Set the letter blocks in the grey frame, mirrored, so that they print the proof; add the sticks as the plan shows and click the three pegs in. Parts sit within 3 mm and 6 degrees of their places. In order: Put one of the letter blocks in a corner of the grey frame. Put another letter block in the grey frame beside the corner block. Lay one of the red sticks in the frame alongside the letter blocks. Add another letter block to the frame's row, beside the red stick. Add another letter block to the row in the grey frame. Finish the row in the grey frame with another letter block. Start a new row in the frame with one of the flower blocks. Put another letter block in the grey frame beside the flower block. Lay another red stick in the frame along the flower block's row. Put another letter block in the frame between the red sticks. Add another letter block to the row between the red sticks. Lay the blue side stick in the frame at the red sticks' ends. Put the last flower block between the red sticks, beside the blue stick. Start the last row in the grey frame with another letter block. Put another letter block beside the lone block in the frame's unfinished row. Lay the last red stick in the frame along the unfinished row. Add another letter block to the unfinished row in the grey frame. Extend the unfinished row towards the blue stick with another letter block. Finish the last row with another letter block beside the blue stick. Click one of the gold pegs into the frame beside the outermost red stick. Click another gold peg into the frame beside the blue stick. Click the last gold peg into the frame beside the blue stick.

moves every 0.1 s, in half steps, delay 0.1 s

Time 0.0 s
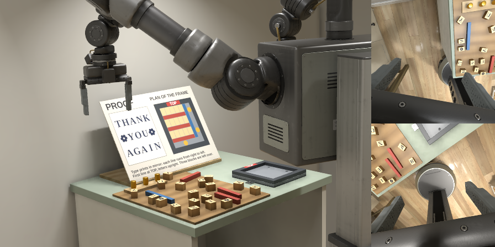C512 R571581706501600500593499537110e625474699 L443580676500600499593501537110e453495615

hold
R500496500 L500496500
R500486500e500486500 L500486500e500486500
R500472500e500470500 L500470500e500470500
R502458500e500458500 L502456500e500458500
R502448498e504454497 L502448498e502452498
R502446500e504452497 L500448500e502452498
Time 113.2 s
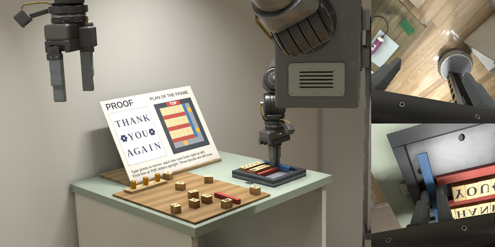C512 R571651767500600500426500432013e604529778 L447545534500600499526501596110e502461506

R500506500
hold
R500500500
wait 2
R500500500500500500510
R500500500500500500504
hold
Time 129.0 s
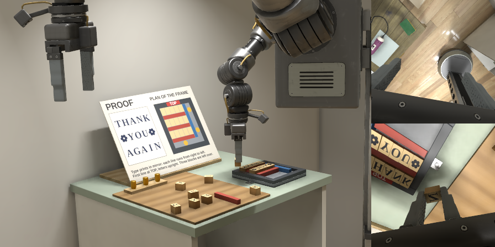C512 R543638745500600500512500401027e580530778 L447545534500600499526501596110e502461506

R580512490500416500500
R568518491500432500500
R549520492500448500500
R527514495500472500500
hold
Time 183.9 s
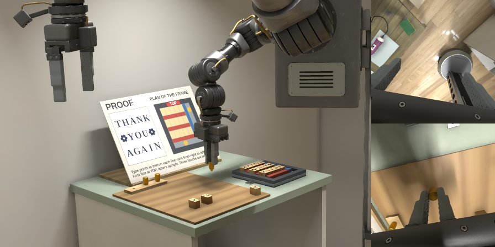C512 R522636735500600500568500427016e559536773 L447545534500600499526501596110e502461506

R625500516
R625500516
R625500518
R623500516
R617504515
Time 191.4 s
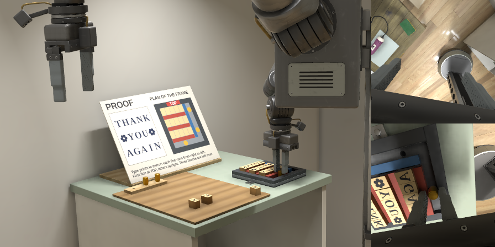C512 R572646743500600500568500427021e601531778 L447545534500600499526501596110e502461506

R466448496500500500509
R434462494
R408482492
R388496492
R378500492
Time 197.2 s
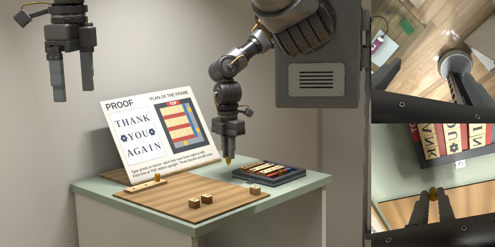C512 R537637751500600500568500427016e580533778 L447545534500600499526501596110e502461506

R623498530
R623498530
R621500528
R616506527
R606512524
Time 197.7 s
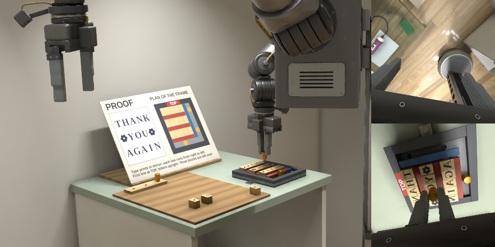C512 R567637759500600500568500427016e608525777 L447545534500600499526501596110e502461506

R586518521
R564520516
R535512509
hold
R500500500
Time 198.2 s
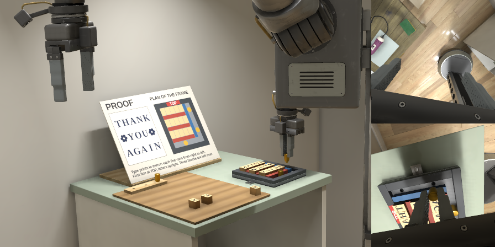C512 R581640762500600500568500427016e616520775 L447545534500600499526501596110e502461506

hold
hold
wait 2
R500504500
R502508500
R504512501
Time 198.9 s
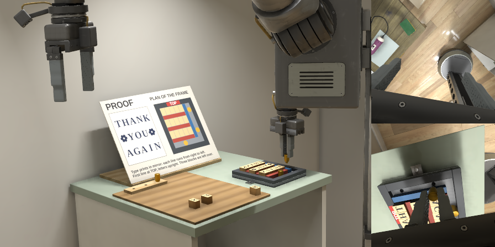C512 R581641762500600500568500427016e616521776 L447545534500600499526501596110e502461506

R504512501
R502512500
R500512500
R500510500
R498510498
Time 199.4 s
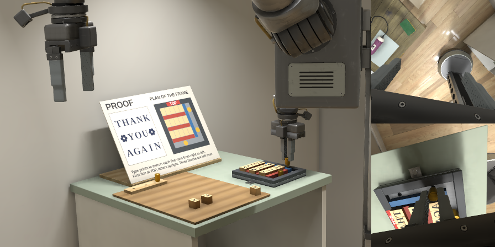C512 R581645762500600500568500427016e614522776 L447545534500600499526501596110e502461506

R496508498
R495504495
R497502496
R498506498
R502508500
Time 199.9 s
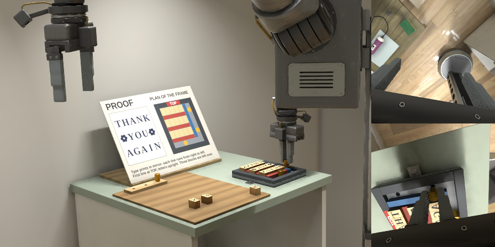C512 R580646761500600500568500427016e612524776 L447545534500600499526501596110e502461506

R502510500
R502508500
R500506500
R502504500
hold
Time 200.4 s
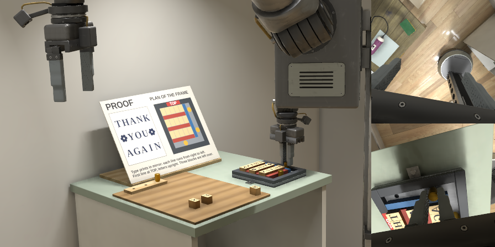C512 R580648762500600500568500427016e611525777 L447545534500600499526501596110e502461506

hold
R502506500
R502510502
R502512502
R501514504
R501516504
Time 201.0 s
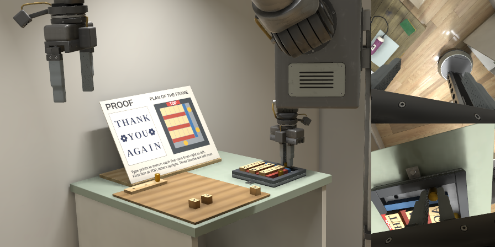C512 R580649762499600500568500427016e611525777 L447545533500600499526500596110e502461506

R501518504
hold
hold
R502506500
R502502498
R502498498
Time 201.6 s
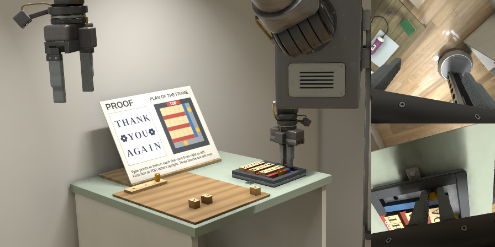C512 R580649762499600500568500427016e610526777 L447545534500600499526500596110e502461506

hold
hold
hold
hold
hold
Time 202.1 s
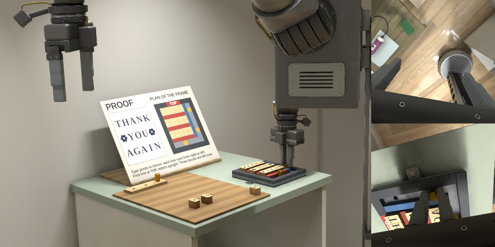C512 R580649762499600500568500427016e610526777 L447545534500600499526501596110e502461506

R500498498500500498510
R500498498500500498505
hold
hold
R500496500
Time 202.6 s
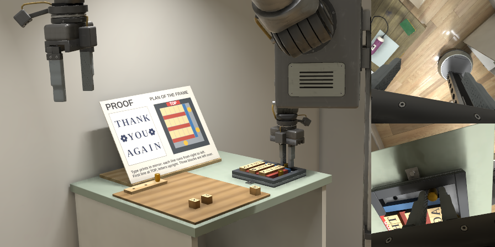C512 R581649761500600500568500427021e610526777 L447545534500600499526501596110e502461506

R500480500
R496462499
R478452497
R455452492500500500509
R425468486
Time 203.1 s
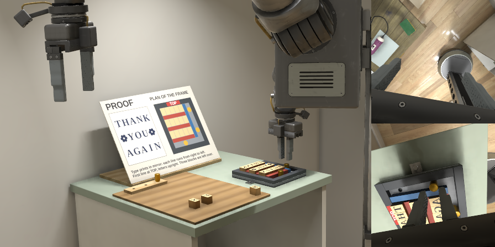C512 R577640761500600500568500427025e613522776 L447545534500600499526501596110e502461506

R401488483500500500500
R383502481e407538516
R376502480
R374500480
R374500476
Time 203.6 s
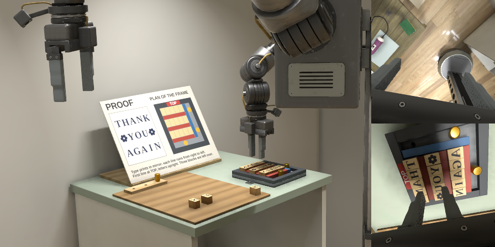C512 R548639756500600500568500427030e591531779 L447545534500600499526501596110e502461506

R374500476
R374500478
R374500478
R372500479
R374500478e390508464
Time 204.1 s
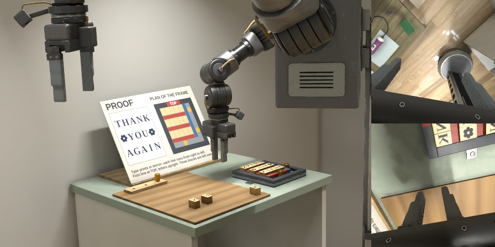C512 R517639750500600500568500427030e562537774 L447545534500600499526501596110e502461506

R374498478
R376498478
R376500478
R381500481
R389500482
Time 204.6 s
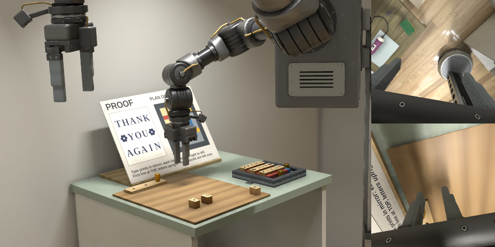C512 R485639744501600500568499427030e535539760 L447545534500600499526501596110e502461506

R411506487
R437512490
R466512496
hold
hold
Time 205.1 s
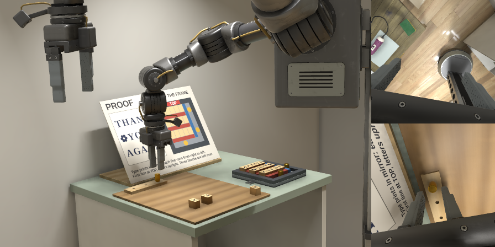C512 R471641742501600500568500427030e523541749 L447545534500600499526501596110e502461506

hold
hold
hold
R500514500
R500528500
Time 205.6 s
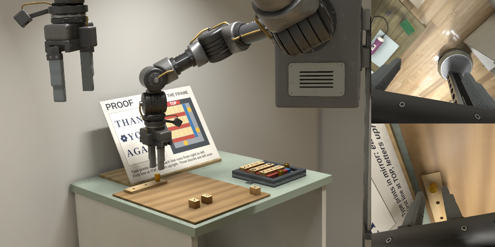C512 R471642742500600500568500427030e524542749 L447545534500600499526501596110e502461506

R500532500
R500526500
R500518500
R500510500
hold
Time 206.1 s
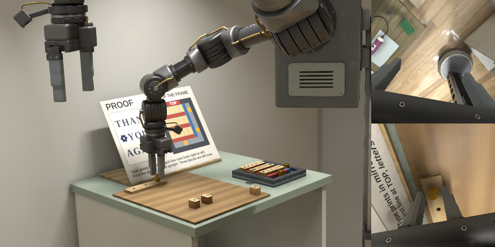C512 R471647742500600500568500427030e523546747 L447545534500600499526501596110e502461506

hold
R502500500500500500470
hold
R500500500
hold
hold
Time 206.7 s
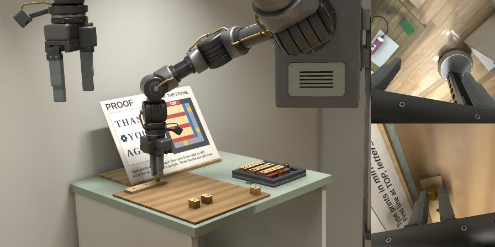C512 R471648742500600500568500427017e523546746 L447545534500600499526501596110e502461506

hold
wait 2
R500468500
R504440501
R523436507
R549458514
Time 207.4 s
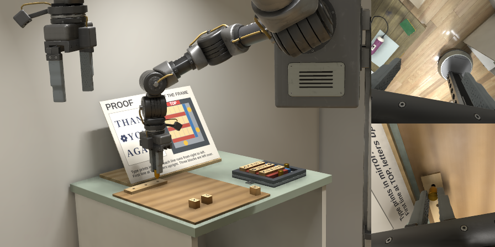C512 R471640742500600501568500427016e525540751 L447545534500600499526501596110e502461506

R575478526
R596492535
R614500541
R624502542
R628500543
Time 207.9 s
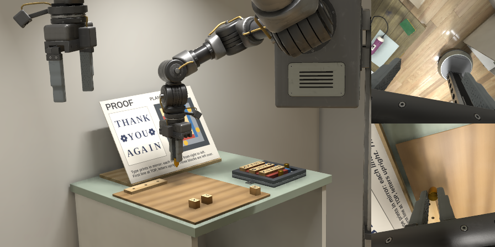C512 R493636750500600501568501427016e547537768 L447545534500600499526501596110e502461506

R626498540
R624500540
R626500542
R625500544
R628500543
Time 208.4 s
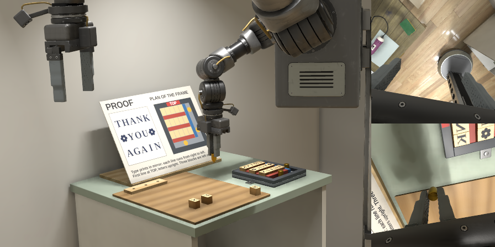C512 R525636761500600501568500427016e577533777 L447545534500600499526501596110e502461506

R626500542
R624500542
R618504541
R608510538
R589518532
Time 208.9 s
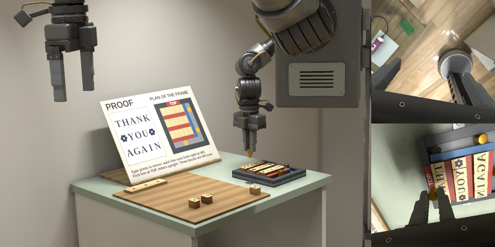C512 R556637772500600500568500427016e603526778 L447545534500600499526501596110e502461506

R566520523
R535514513
R514506504
hold
hold
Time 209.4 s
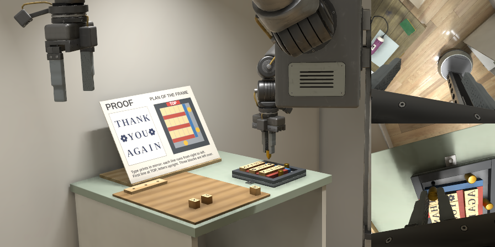C512 R567640776500600500568500427016e608524777 L447545534500600499526501596110e502461506

hold
R500502502
R502506502
R504510502
R504510502
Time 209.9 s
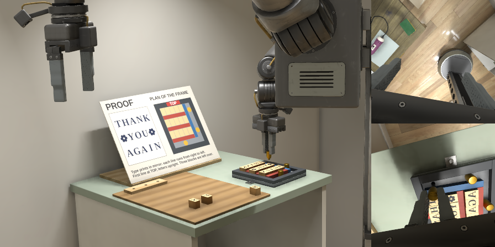C512 R567642776500600500568500427016e608525777 L447545534500600499526501596110e502461506

R502510502
R502510500
R502512500
R500512500
R496510498
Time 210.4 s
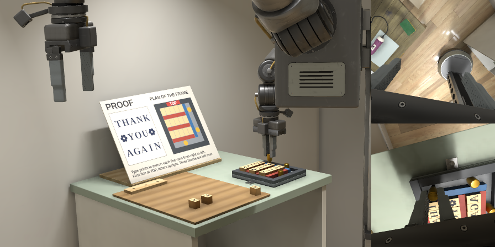C512 R568645776500600500568500427016e606526778 L447545534500600499526501596110e502461506

R495504495
R495502493
R498504498
R502508500
R502510502
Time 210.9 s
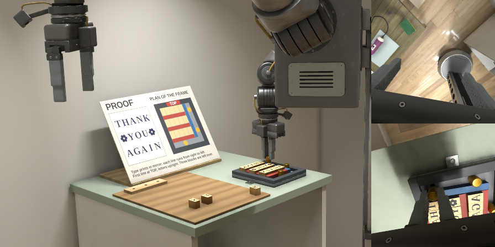C512 R567646775500600500568500427016e605527778 L447545534500600499526501596110e502461506

R502512502
R502500502
hold
hold
hold
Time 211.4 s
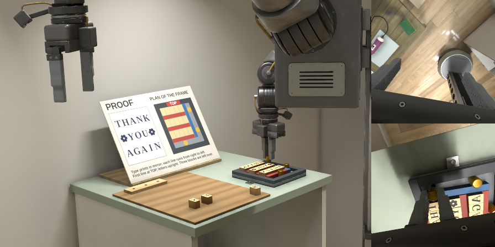C512 R567646776500600500568500427016e605527778 L447545534500600499526501596110e502461506

hold
hold
hold
R500500500
R498500498
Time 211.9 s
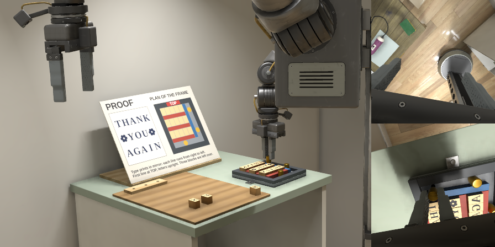C512 R567646776500600500568500427016e605527778 L447545534500600499526501596110e502461506

hold
R498502498
hold
R500506500
R502510502
R500500500
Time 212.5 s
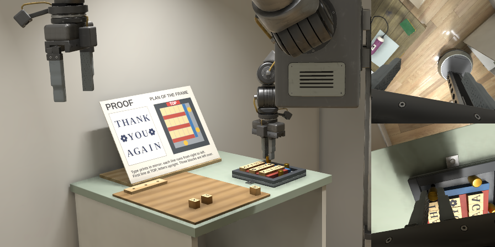C512 R567646775500600500568500427016e605527778 L447545534500600499526501596110e502461506

hold
hold
hold
hold
hold
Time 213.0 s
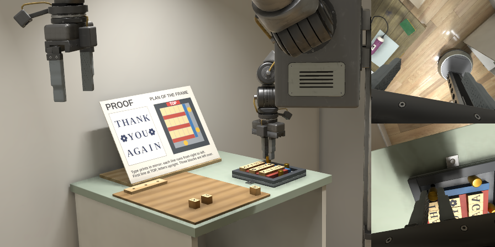C512 R567646775500600500568500427016e605527778 L447545534500600499526501596110e502461506

hold
hold
hold
R498500498
hold
R498500498
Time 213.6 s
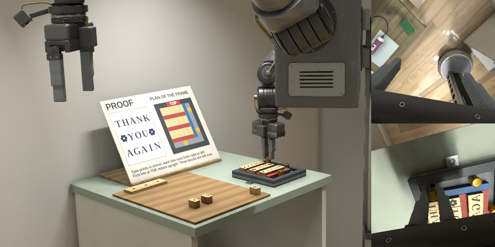C512 R567646775500600500568500427016e605527778 L447545534500600499526501596110e502461506

R500500500
R504500502
R505500505
hold
hold
hold
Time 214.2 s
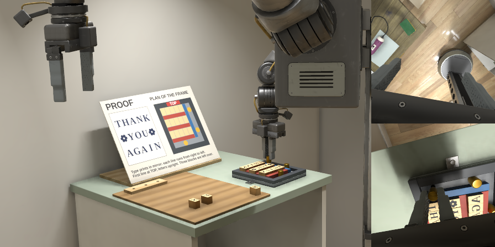C512 R567646776500600500568500427016e605527778 L447545534500600499526501596110e502461506

hold
R500502500
R500506500
R500508500
R500510500
hold
R500512500
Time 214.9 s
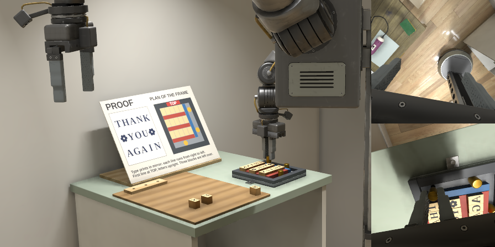C512 R567646776500600500568500427016e605527778 L447545533500600499526501596110e502461506

hold
R498512498
R498512498
R500500502500500500500
R498500500
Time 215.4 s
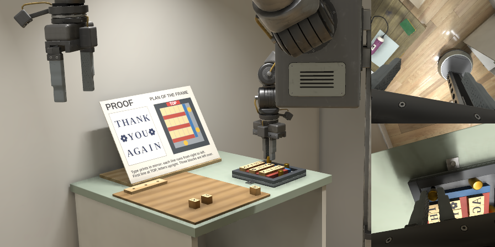C512 R568646776500600501568501427016e605527778 L447545534500600499526501596110e502461506

hold
R498500498
hold
hold
hold
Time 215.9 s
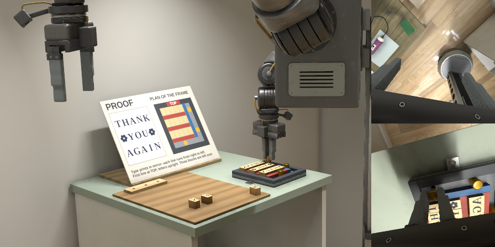C512 R567646776500600501568500427016e605527778 L447545534500600499526501596110e502461506

hold
R498500500502500496500
R500498500509500489500
R500498500514500484500
R500498500516500484500
R500500500514500484500
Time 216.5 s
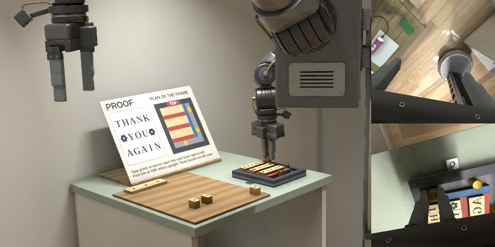C512 R567646776508599507568500427016e600529778 L447545534500600499526501596110e502461506

R500502498514500484500
R500504500509500489500
R498506500505500495500
R500508500
R502508500
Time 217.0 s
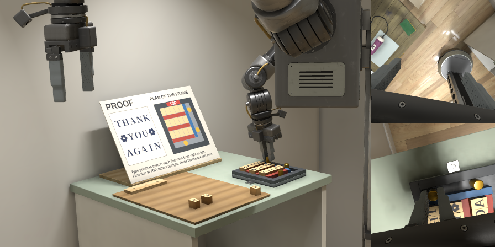C512 R567647776517597515568500427016e594533778 L447545534500600499526501596110e502461506

R502506500
R500504500
R500504500
hold
hold
R500502500500500500510
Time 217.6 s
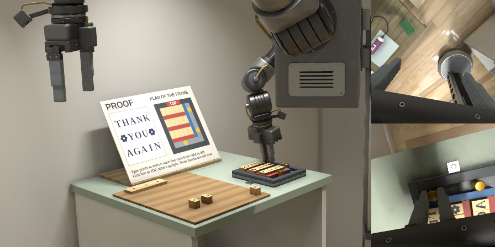C512 R567648776517597516568500427016e594533778 L447545534500600499526501596110e502461506

R500502500500500500506
hold
R500500500
hold
R500498498493500507500
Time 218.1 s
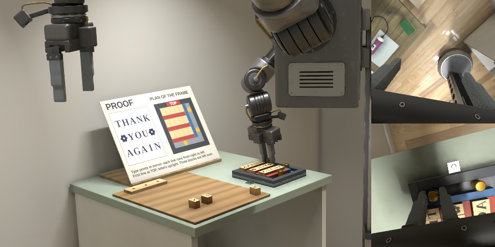C512 R567648776517597516568500427022e594533778 L447545534500600499526501596110e502461506

R500496498486500516500
R502496500481500522500
R500496500479500523500
R498498500484500518500
hold
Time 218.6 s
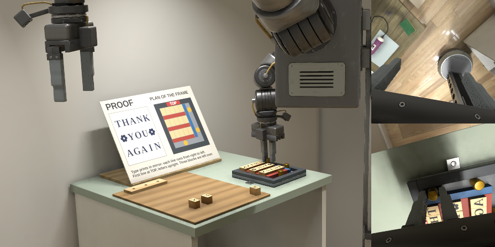C512 R567648776501600501568500427022e603528778 L447545534500600499526501596110e502461506

R498498500498500504500
R498498500500500502478
hold
hold
hold
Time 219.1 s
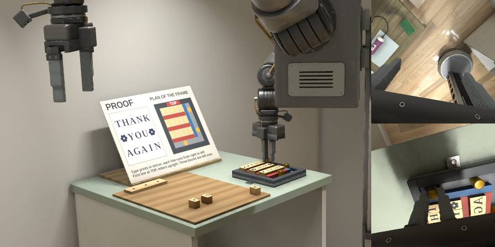C512 R567647776500600500568501427017e604528778 L447545534500600499526501596110e502461506

hold
hold
R500506500
R500512502
R500514502
R499516504
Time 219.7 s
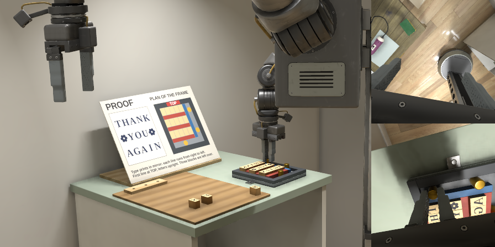C512 R567648776500600500568500427016e604528778 L447545534500600499526501596110e502461506

R499518504
R499518504
R499514504
hold
hold
hold
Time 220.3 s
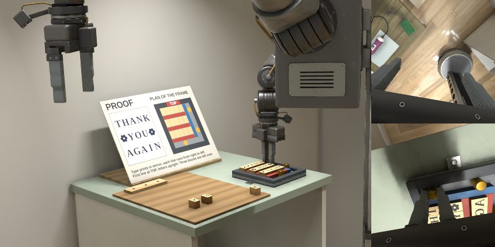C512 R567649775500600500568500427016e603529778 L447545533500600499526500596110e502461506

R500508502
R500502500
R500500500
R500498500
hold
hold
